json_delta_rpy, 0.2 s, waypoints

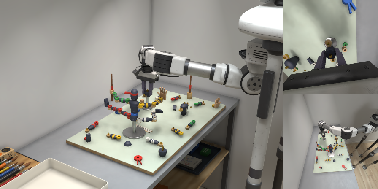R 831 -68 111, 0 0 -100, 99 12 0, 31. Base. Camera -317 1373 866, 59 -71 -38, -77 -64 1

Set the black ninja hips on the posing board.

{"arm": {"position": {"x": 0.1, "y": 0.0, "z": -12.5}, "rotation": {"roll": 0.0, "pitch": 0.3, "yaw": 0.0}, "grip": 0.00}, "base": {"forward": -0.1, "left": 0.1, "turn_left": 0.0}}
